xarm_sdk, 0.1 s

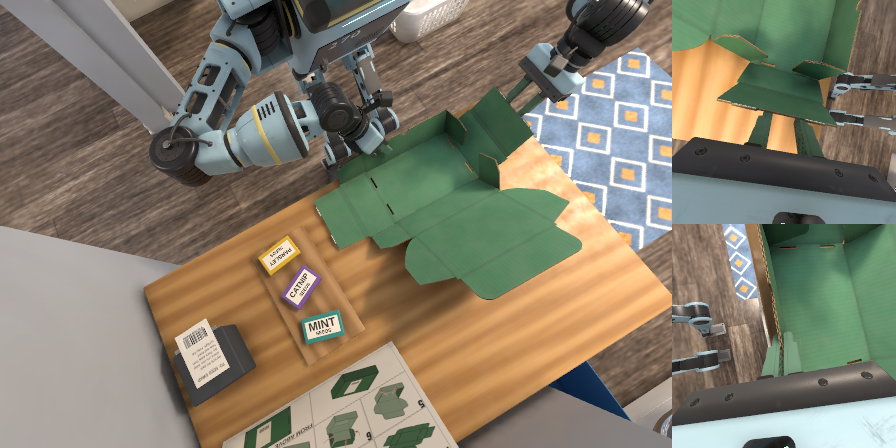R 411 -108 900, 26 49 -83, 96 -2 29, 3. L 501 164 956, -1 -46 -89, -100 0 1, 30. Base. Camera 704 -348 1581, -26 6 -96, 49 87 -8
right.set_servo_cartesian([411.1, -107.6, 899.8, 160.8, -28.4, 98.5])
right.set_gripper_position(21)
left.set_servo_cartesian([500.7, 163.8, 956.1, 179.4, -27.5, -89.8])
left.set_gripper_position(235)
base.move(0.0, 0.0, 0.0)

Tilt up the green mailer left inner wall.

right.set_servo_cartesian([410.8, -107.1, 898.3, 161.1, -27.1, 98.4])
right.set_gripper_position(1)
left.set_servo_cartesian([501.2, 125.0, 976.0, 179.6, -22.9, -89.9])
